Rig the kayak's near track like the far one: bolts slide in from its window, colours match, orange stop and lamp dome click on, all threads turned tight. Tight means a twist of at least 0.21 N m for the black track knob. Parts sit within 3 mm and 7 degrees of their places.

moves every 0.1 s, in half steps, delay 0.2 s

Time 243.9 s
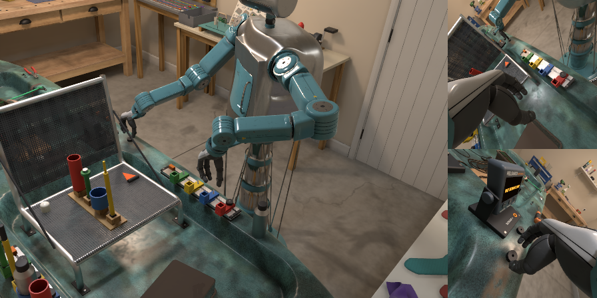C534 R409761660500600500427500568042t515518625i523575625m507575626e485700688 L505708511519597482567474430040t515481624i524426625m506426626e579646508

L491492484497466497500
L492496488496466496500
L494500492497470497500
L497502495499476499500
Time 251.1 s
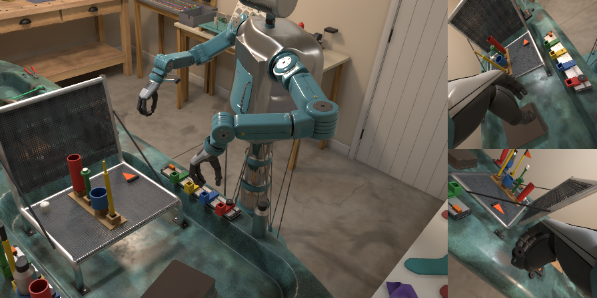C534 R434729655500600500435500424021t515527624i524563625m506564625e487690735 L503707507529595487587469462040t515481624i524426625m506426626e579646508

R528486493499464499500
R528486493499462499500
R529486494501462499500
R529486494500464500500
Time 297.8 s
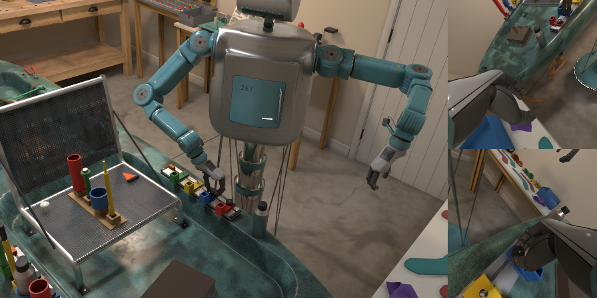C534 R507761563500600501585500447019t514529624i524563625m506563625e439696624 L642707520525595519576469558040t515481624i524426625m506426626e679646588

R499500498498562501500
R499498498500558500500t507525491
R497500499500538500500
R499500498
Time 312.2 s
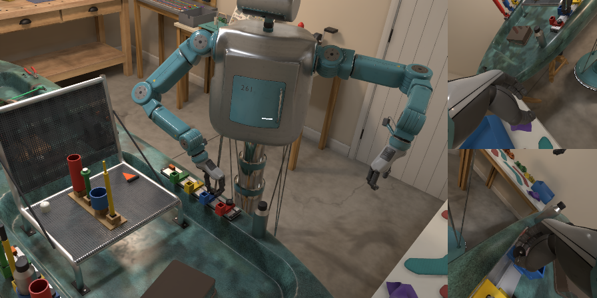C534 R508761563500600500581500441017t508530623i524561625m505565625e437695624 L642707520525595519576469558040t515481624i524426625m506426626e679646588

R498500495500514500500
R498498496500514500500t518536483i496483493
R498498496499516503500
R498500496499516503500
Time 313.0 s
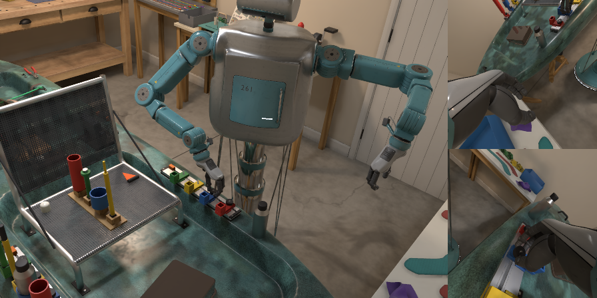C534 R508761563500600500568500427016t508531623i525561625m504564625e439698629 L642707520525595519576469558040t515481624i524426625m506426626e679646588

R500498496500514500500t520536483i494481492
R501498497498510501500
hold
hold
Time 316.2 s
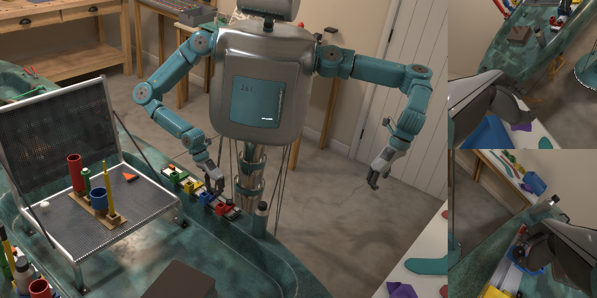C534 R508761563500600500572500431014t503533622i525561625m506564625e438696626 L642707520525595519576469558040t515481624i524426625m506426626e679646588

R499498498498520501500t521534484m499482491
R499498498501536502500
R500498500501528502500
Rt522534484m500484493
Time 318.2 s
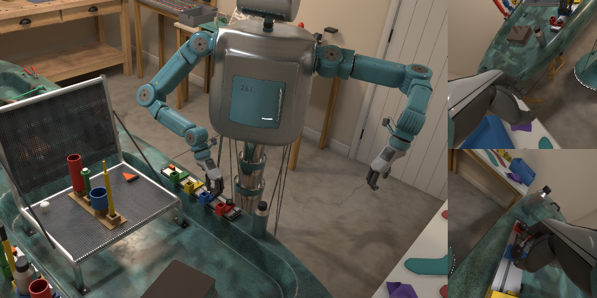C534 R507761562500600500558500419026t510527623i527570626m505564624e441700631 L642707520525595519576469558040t515481624i524426625m506426626e679646588

R500500500t501499501m501500501
R500488500i499500500
R501474502t500501500i499501500m500499500
R500456500
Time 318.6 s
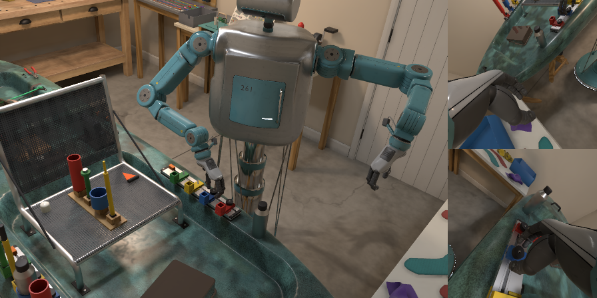C534 R508761563500600500558500419042t515518624i525575625m506575625e441700631 L642707520525595519576469558040t515481624i524426625m506426626e679646588

R500442500
R500426500
R500416500
R500418500
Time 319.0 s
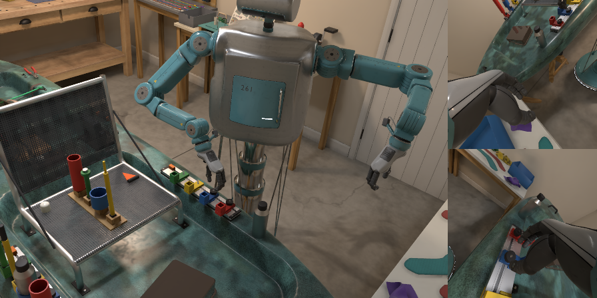C534 R508750563500600500558500419042t515518624i524576625m506575625e439698630 L642707520525595519576469558040t515481624i524426625m506426626e679646588

R500428500
R500446500
R500464500
R500482500
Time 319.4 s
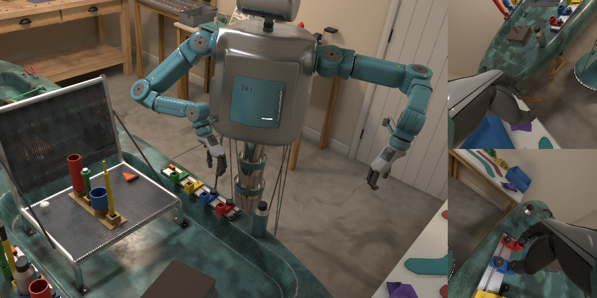C534 R508733563500600500558500419042t515518624i524576625m506575625e435694626 L642707520525595519576469558040t515481624i524426625m506426626e679646588

hold
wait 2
R500500500
B499499501
B493494500
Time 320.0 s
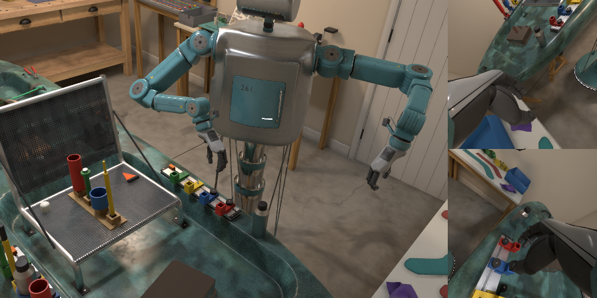C534 R508730563500600500558500419042t515518624i524576625m506575625e435692624 L642707520525595519576469558040t515481624i524426625m506426626e679646588

B481485499
B469476499
B463471499
B463471499
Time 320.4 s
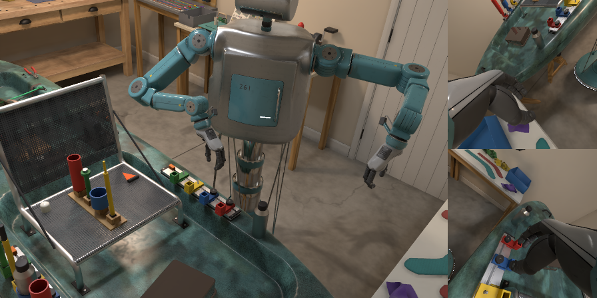C534 R505730568500600500558501419042t515518624i524576625m506575625e433692629 L640707526525595519576469557040t515481624i524426625m506426626e677646592

B469476499
B480485499
hold
hold
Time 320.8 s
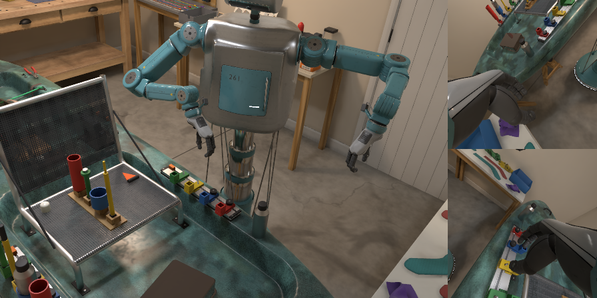C534 R496730587500600500558500419042t515518624i524576625m506575625e424692647 L630706544525595519576469557040t515481624i524426625m506426626e668646610

hold
hold
hold
hold
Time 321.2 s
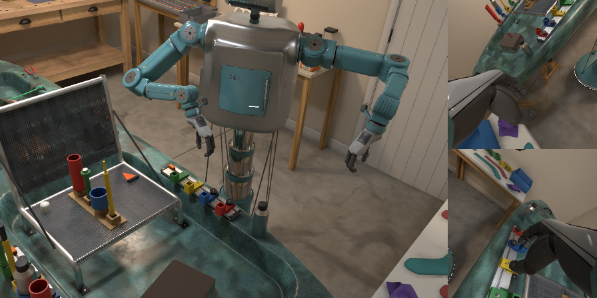C534 R496730587500600500558500418042t515518624i524576625m506575625e423692649 L631707544525595519576469557040t515481624i524426625m506426626e667646611

hold
hold
E488495
E461484
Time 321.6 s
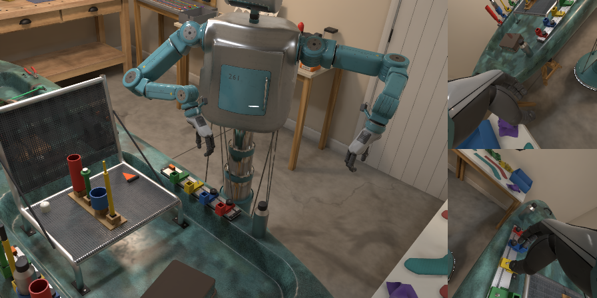C534 R496730587500600500558500418042t515518624i524576625m506575625e423692649 L631707544525595519576469557040t515481624i524426625m506426626e667646611

E428470
E399459
E386453
E390455
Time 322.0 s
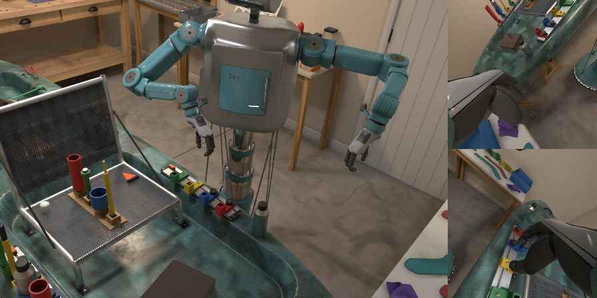C534 R496730587500600500558500418042t515518624i524576625m506575625e423692649 L631707544525595519576469557040t515481624i524426625m506426626e667646611

E413464
E448479
hold
hold
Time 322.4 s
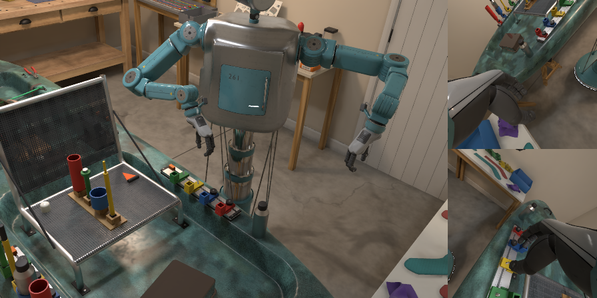C534 R496730587500600500558500418042t515518624i524576625m506575625e423692649 L631707544525595519576469557040t515481624i524426625m506426626e667646611

hold
hold
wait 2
R488494510500498500500
R474490521500496500500
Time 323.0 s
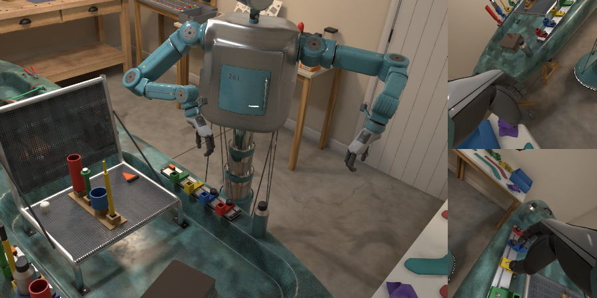C534 R496730587500600500558500418042t515518624i524576625m506575625e423692649 L631707544525595519576469557040t515481624i524426625m506426626e667646611

R455494538500496500500
R437500551500496500500
R424504563500496500500
R418508567500496500500
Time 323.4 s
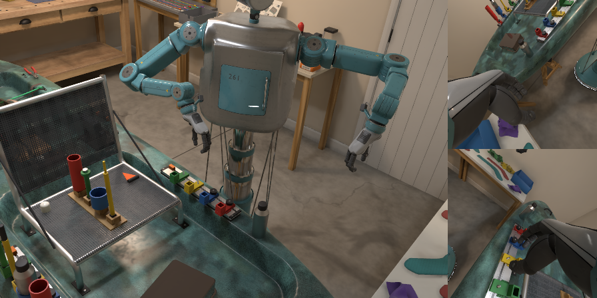C534 R489729593500600500560500420042t515518624i524576625m506575625e415683659 L631707544525595519576469557040t515481624i524426625m506426626e667646611

R418510567500496500500
R418512567502496501500
R417512569502496501500
R416514568500496500500
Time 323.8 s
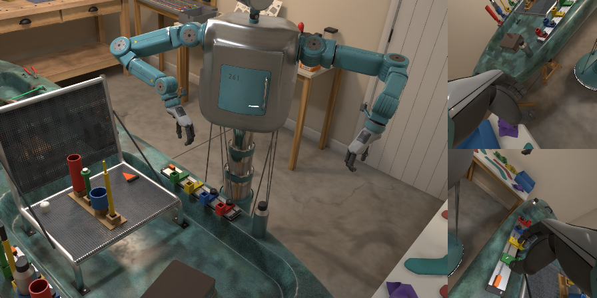C534 R474730606500600499562500422042t515518624i524576625m506575625e407664672 L631707544525595519576469557040t515481624i524426625m506426626e667646611

R416514568501496498500
R418514567501496498500
R418516567
R418518567500498500500
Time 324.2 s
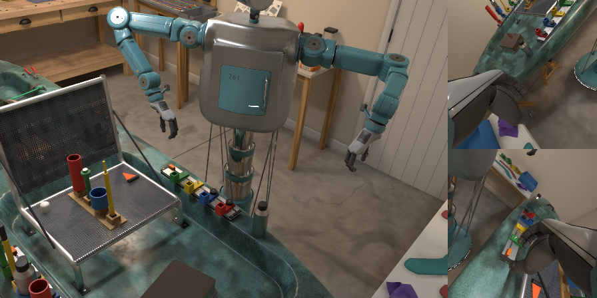C534 R456733620500600500564500423042t515518624i524576625m506575625e405636678 L631707544525595519576469557040t515481624i524426625m506426626e667646611

R418520567502496501500
R420520568502496501500
R421520566500496500500
R421522566
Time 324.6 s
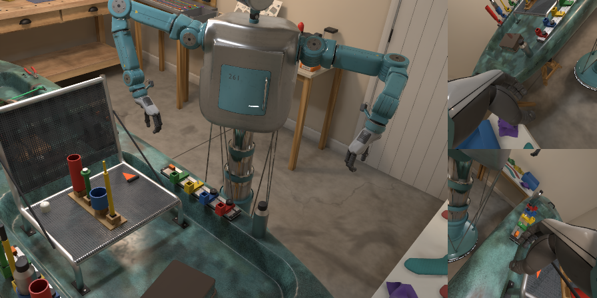C534 R435737637500600500567500425042t515518624i524576625m506575625e407622675 L631707544525595519576469557040t515481624i524426625m506426626e667646611

R418524567502498501500
R419526565502496501500
R421528566
R421532566500496500500
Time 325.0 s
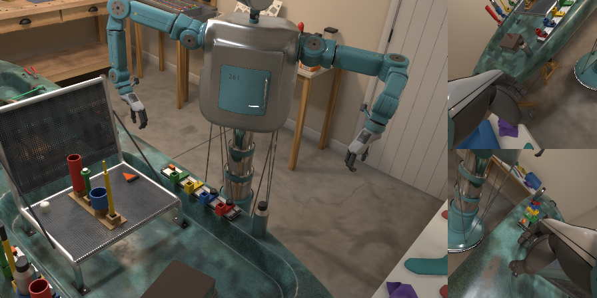C534 R420741649500600500568500426042t515518624i524576625m506575625e407624675 L631707544525595519576469557040t515481624i524426625m506426626e667646611

R422538564499496502500
R424542560501496503500
R432548553502496501500
R442552545502496501500
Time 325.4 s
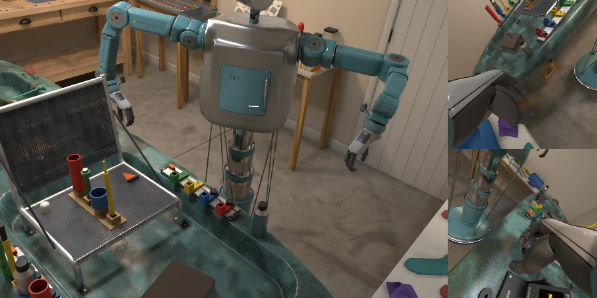C534 R403748664501600500570499429042t515518624i524576625m506575625e405634677 L631707544525595519576469557040t515481624i524426625m506426626e667646611

R463550531501496503500
R481540515
R492522503
hold
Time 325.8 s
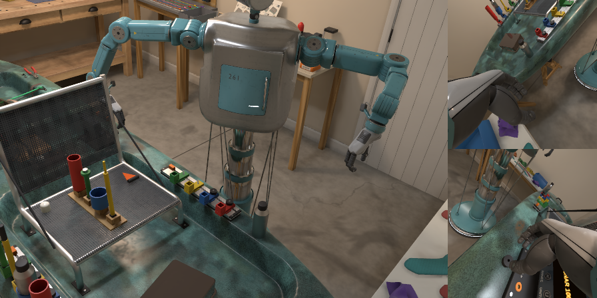C534 R391760674501600500573500431042t515518624i524576625m506575625e406653682 L631707544525595519576469557040t515481624i524426625m506426626e667646611

hold
hold
hold
hold
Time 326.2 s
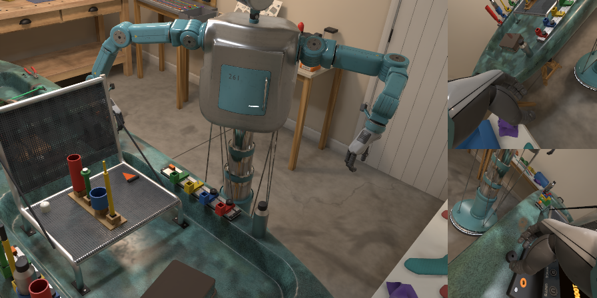C534 R390761674500600500573500431042t515518624i524576625m506575625e406654682 L631707544525595519576469557040t515481624i524426625m506426626e667646611

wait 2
R500510500498498499500
R498520499
R498526499
R498528499
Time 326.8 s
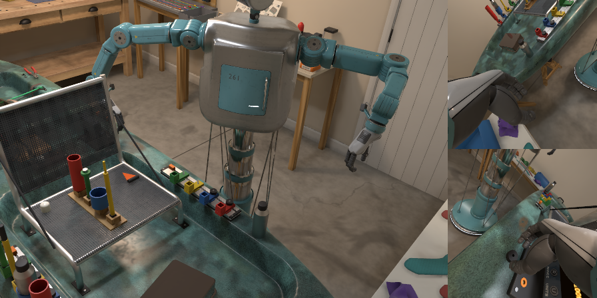C534 R390763674500600500573500432042t515518624i524576625m506575625e406655682 L631707544525595519576469557040t515481624i524426625m506426626e667646611

R501526498
R501520498
R500512500
hold
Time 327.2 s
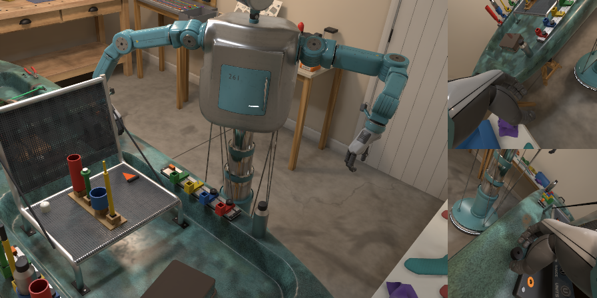C534 R390768673500600500573500432042t515518624i524576625m506575625e408662683 L631707544525595519576469557040t515481624i524426625m506426626e667646611

hold
Rt500503500i500498500m500497500
Rt500505500i500496500m500495500
Rm500495500
Rt500504500i500496500m500495500
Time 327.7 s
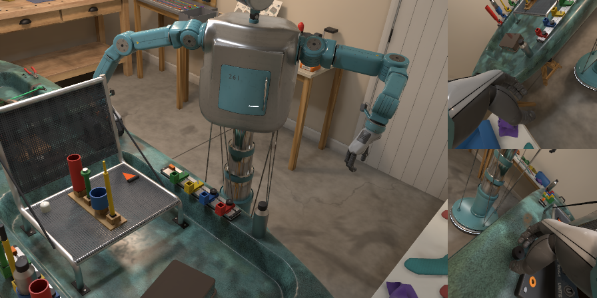C534 R390769673500600500573500432039t515520624i524574625m506573625e409664683 L631707544525595519576469557040t515481624i524426625m506426626e667646611

Rt500504500i500496500m500495500
Rt500504500i500496500m500495500
Rt500504500i500496500m500495500
Rt500504500i500496500m500495500
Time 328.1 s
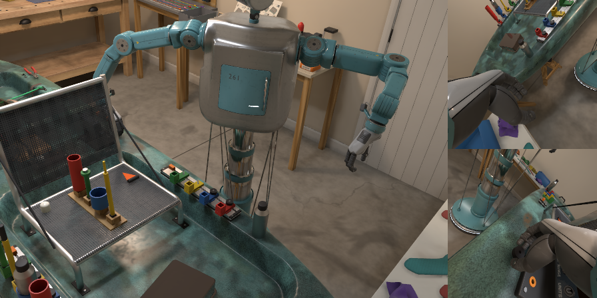C534 R390769674500600500573500432029t515524624i524570625m506567625e409664683 L631707544525595519576469557040t515481624i524426625m506426626e667646611

Rt500499500i500496500m501500500
Rt500499500i500496501
Ri500496500
Rt500502500i500499500m500499500
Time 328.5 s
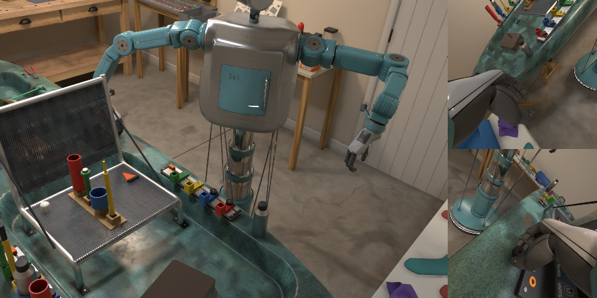C534 R390769674500600500573500432023t515526625i524565625m506564626e409663683 L631707544525595519576469557040t515481624i524426625m506426626e667646611

Rt501507499i500499499m499497499
Rt501509498i500498499m499496499
R500498500t501506498m500497499
R500488500t500506499i499497499m500497499
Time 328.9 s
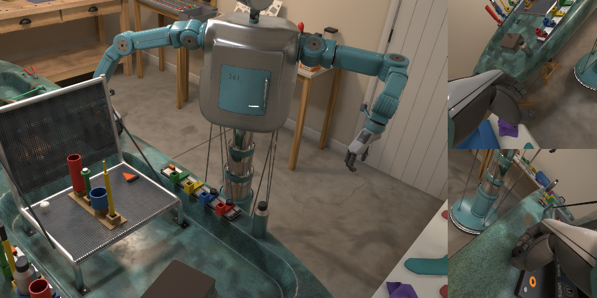C534 R390769674500600500573500432023t515526625i524563626m507564626e409663683 L631707544525595519576469557040t515481624i524426625m506426626e667646611

R498476499t500507499i499496499m500496499
R498470499
R500472500t501508498i499496499
R502484501m500496498
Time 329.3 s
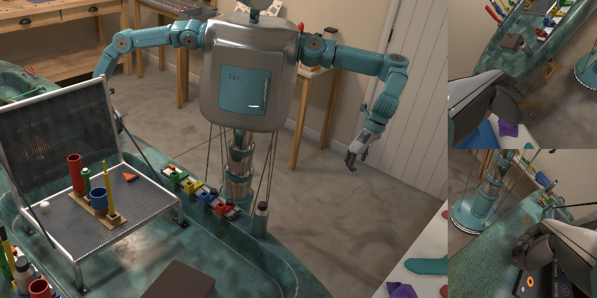C534 R390766673500600500573500432021t515527625i524563625m506563626e407658683 L631707544525595519576469557040t515481624i524426625m506426626e667646611

hold
hold
hold
E508502
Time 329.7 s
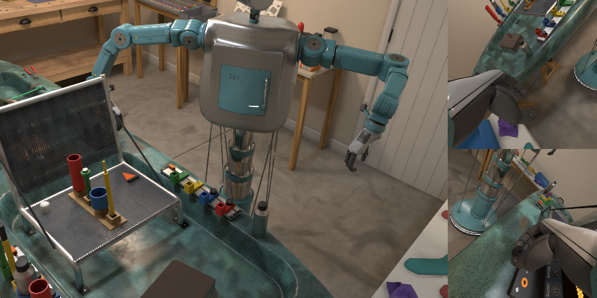C534 R390763673500600500573500432021t515527624i523563625m506563625e407656682 L631707544525595519576469557040t515481624i524426625m506426626e667646611

E531509
E563519
E595530
E618537
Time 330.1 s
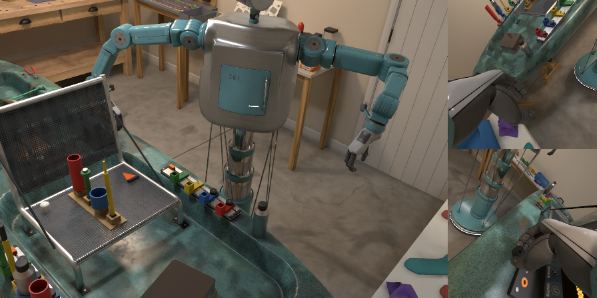C534 R390763673500600500573500432021t515527624i523563625m507563625e407656682 L631707544525595519576469557040t515481624i524426625m506426626e667646611

E626539
E617536
E593529
E558518
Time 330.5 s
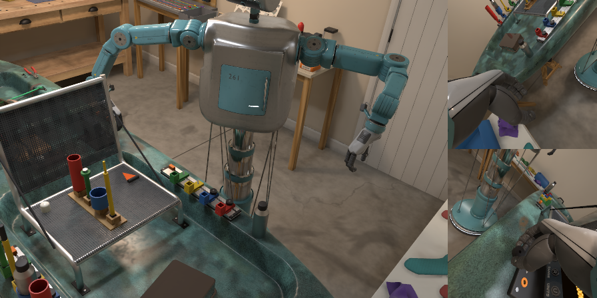C534 R390763673500600500573500432021t515527624i523563625m507563625e407656682 L631707544525595519576469557040t515481624i524426625m506426626e667646611

hold
hold
Rt500508498m500496499
hold
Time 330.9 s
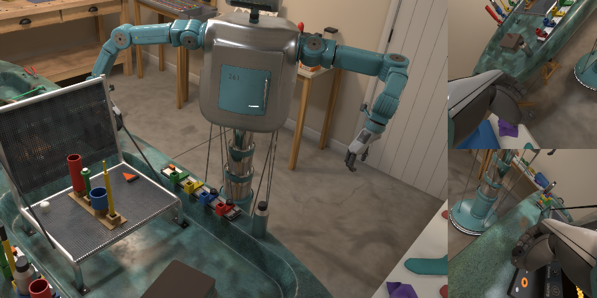C534 R390763673500600500573500432021t515527624i523563625m507563625e407656682 L631707544525595519576469557040t515481624i524426625m506426626e667646611

hold
hold
R503484497
R512466492500502500500
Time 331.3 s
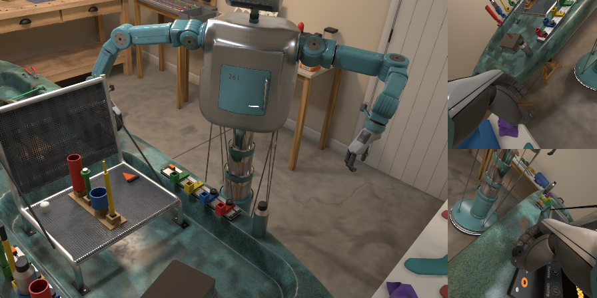C534 R390763673500600500573500432021t515527624i523563625m507563625e407656682 L631707544525595519576469557040t515481624i524426625m506426626e667646611

R533456476500504500500
R555452460500504500500
R572458446500504500500
R583466439499504498500
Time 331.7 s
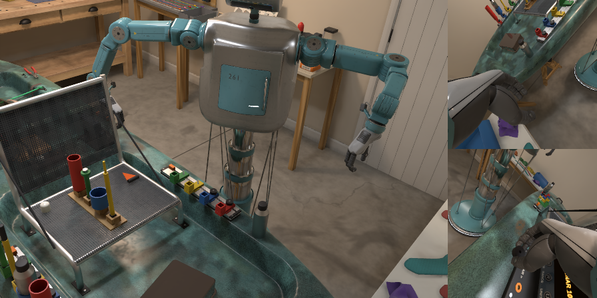C534 R395756670500600500572500430021t515527624i523563625m507563625e405642679 L631707544525595519576469557040t515481624i524426625m506426626e667646611

R587474434499504498500
R587480432t500510498i500495499m500495498
R586484428499504498500
R586486428i499494499
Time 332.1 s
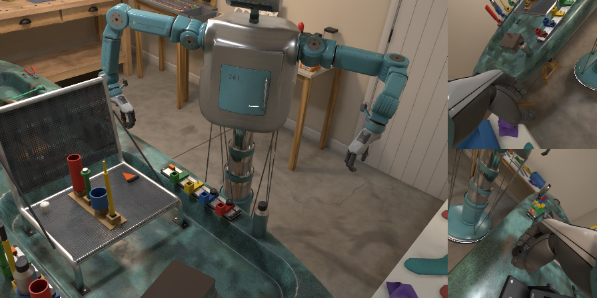C534 R410750659499600500570501428021t515527624i523563625m507563625e405633676 L631707544525595519576469557040t515481624i524426625m506426626e667646611

R584488429499502498500
R583490427499502498500t501511497i499495498
R583490425499504498500
R581492425
